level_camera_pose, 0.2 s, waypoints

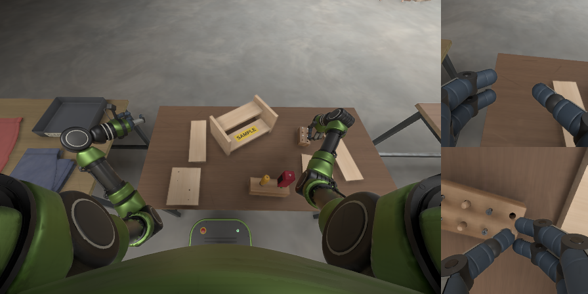R 518 767 506, 4 100 -4, 15 -5 -99, 0, tips 0 -8 146, 12 9 147, -12 5 145. L -369 531 452, 0 51 86, 100 0 0, 35, tips 0 27 146, 12 -26 147, -12 -26 147. Base. Head 0 60. Camera 857, 0 87 50, 100 0 0
R629692377504600496515495401000t500500500i500500500m500500500 L408633363500551586600500500035t500500500i500500500m500500500 B500500500 E500500

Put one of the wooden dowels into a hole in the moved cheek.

R627692376504600496518495402000t500503499i500495498m500501500 E499500
